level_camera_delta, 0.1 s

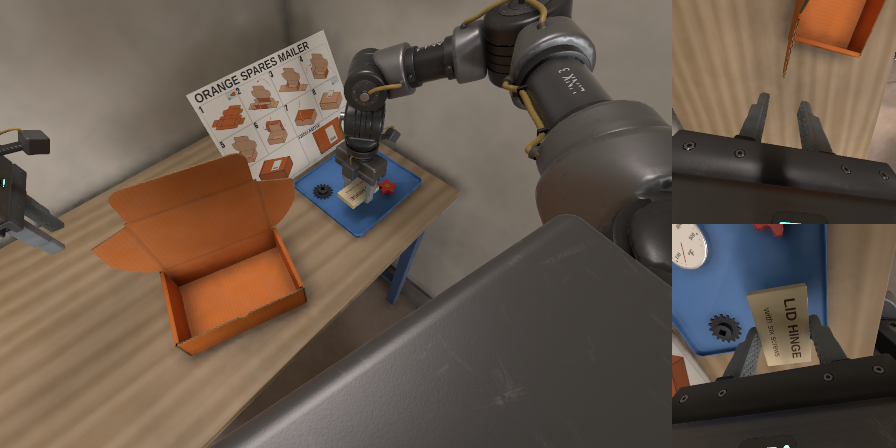R 54 602 522, 0 100 0, 73 0 -68, 56. L -430 413 269, 8 100 4, 45 0 -89, 35. Base. Camera 686, 0 82 57, 100 0 0

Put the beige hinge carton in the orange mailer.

R500498500500500500498 L500500500500500500500 B500500500
